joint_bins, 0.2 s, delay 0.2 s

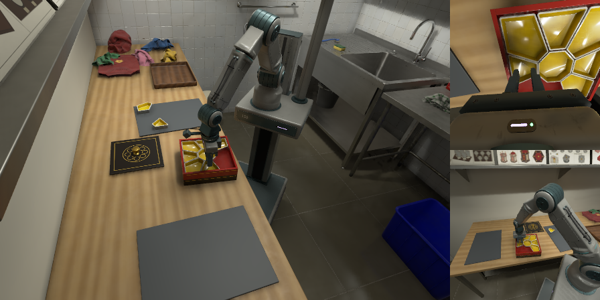R joints -4 40 -16 106 17 37 31, 552 -70 89, -1 0 -100, -79 -61 1, 24. Torso joints 603. Base. Camera 1237 287 802, -71 -30 -64, -44 90 6

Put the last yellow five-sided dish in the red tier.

145 124 126 135 129 125 116 74 128 128 128 128
